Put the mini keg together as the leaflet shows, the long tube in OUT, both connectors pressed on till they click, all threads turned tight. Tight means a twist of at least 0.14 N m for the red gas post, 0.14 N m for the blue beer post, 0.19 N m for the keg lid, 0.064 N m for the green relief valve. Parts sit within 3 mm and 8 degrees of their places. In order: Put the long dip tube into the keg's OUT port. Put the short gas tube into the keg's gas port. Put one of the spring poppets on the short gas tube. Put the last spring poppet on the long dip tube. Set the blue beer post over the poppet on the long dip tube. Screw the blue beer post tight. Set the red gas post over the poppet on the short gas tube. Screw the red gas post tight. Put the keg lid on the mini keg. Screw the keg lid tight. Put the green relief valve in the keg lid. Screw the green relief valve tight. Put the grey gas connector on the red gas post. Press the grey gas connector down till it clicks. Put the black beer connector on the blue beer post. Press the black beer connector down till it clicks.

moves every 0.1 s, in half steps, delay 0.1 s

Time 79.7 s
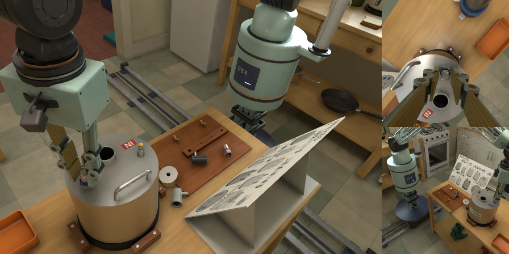C545 R455617336500600500402500518029e518491426

R500498500500418500500
R500500500500418500500
R500500500500418500500
R500500500500418500500
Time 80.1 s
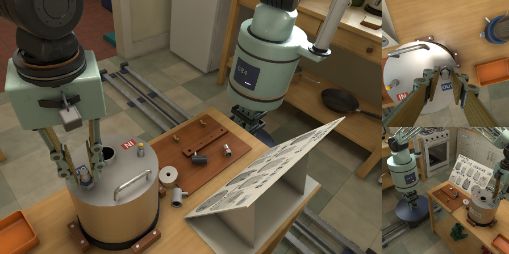C545 R455617336500600500410500457029e518491426

R500500500500418500500
R500500500500418500500
R500498500500418500500
R500502500500418500500
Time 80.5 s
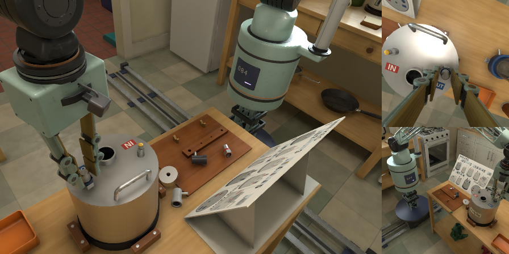C545 R455617336500600500451500413029e518491426

R500502500500430500500
R500500500500462500500
hold
hold
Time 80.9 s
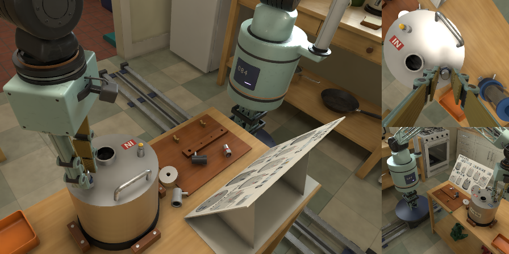C545 R455617336500600500490500400029e518491426

R500500500500502500471
hold
hold
hold
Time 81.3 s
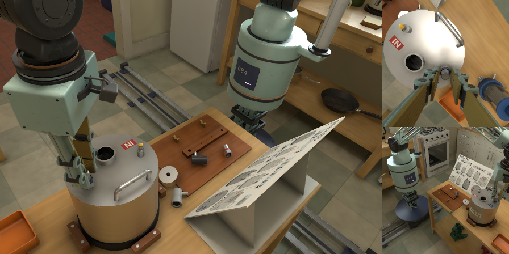C545 R455617336500600500489500401019e518491426

hold
hold
R500500500500502500500
R500500500500528500500
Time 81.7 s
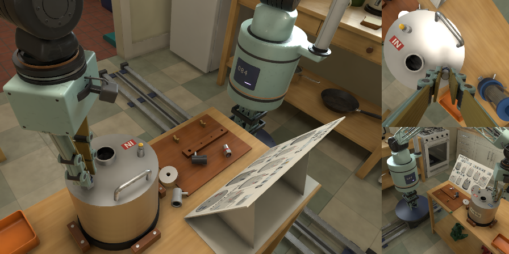C545 R455617336500600500489500401018e518491426

R500500500500560500500
R500500500500578500500
R500500500500582500500
R500500500500582500500
